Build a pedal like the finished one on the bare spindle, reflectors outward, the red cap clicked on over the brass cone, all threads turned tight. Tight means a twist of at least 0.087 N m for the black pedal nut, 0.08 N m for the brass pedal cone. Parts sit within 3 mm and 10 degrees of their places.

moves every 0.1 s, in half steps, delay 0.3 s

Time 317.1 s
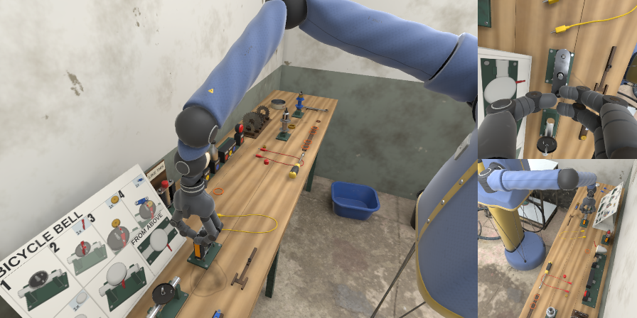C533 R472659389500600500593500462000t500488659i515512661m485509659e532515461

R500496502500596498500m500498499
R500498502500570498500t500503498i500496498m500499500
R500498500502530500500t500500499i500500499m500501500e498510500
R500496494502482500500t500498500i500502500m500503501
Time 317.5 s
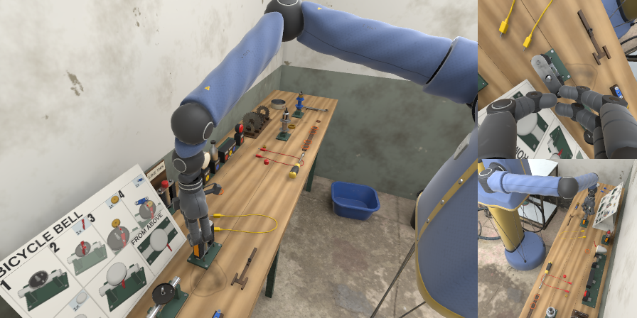C533 R471658390499600500541500409000t500488659i515512661m485507658e532524467

R501496490500436500500t500497500i500503500m500505501
R503496490500410500500t500497500i500503499m500504500e499466482
R506496494500402500500i500502499m500504500e498456474
R506498494500402500500t500505500i500493499m500497502
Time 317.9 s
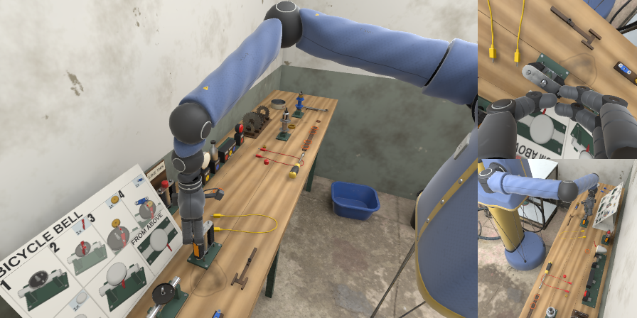C533 R471659391500600500512500401000t500488659i515512662m485506658e532527468

R508498494500404502500i500494499m500497502
R506498496500422502500i500494499
R502498498500492500500t500501498i500498498m500501499e498500496
R496498500500566500500t500503497i500496497m500500498e497530512
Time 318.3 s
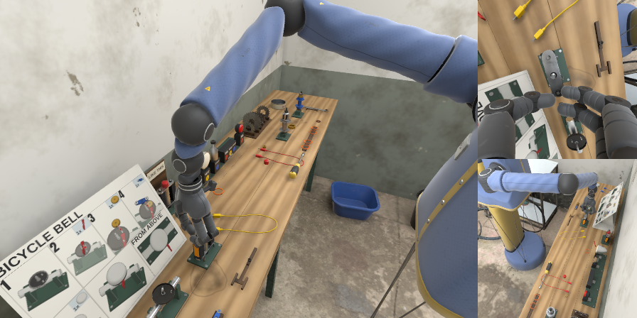C533 R471658389500600500578500438004t500486658i515514661m485511659e532518463

R494498502500596500500t500505496i500494496m500498498
R496498502500600500500t500506496m500497498
R498498502500600500500i500493496m500497499e499544520
R498500502500596500500t500503499m500497499
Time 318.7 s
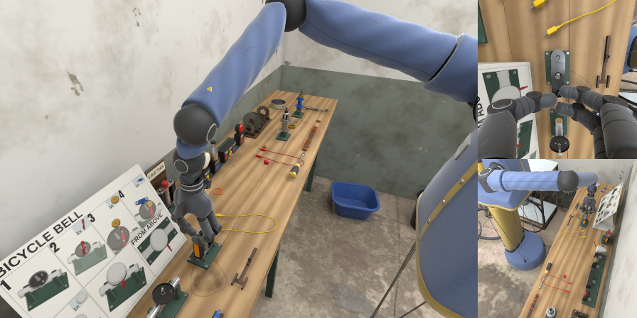C533 R471658389500600500583500445000t500488659i515512661m485509659e532517463

R498498500500568500500t500501500i500496498m500499500
Rt500497502i500501500m500503501
R498498498500478500500t500493502i500505501m500507501
R502498494502432500500t500492503i500506502m500507502e497472482
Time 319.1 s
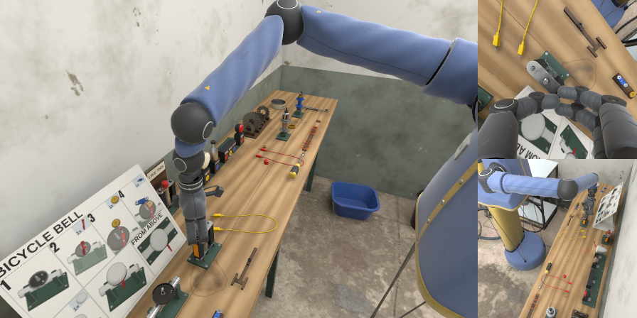C533 R471658390500600500531500405000t500493656i515510660m485507658e533527468

R503496490502408500500t500494502i500506502
R505498490500402500500t500496501i500505502e496462474
R507500492500402500500t500505500i500496501m500495500e499462476
R508498496500406500500i500496501m500495500e498464474
